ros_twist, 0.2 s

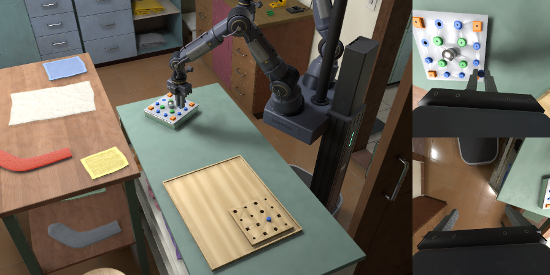R 446 -1 309, 0 0 -100, 0 100 0, 110. L 418 490 110, 0 0 -100, -100 -7 0, 15. Base. Camera -691 1522 1157, 52 -57 -64, -74 -67 -1

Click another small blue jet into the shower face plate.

right_twist: {linear: {x: 0.000, y: 0.000, z: 0.000}, angular: {x: 0.00, y: 0.00, z: 0.00}}
right_gripper: {position: 0.110}
left_twist: {linear: {x: 0.235, y: -0.058, z: -0.001}, angular: {x: -0.01, y: 0.03, z: 0.11}}
left_gripper: {position: 0.000}
cmd_vel: {linear: {x: 0.000, y: 0.000}, angular: {z: 0.00}}
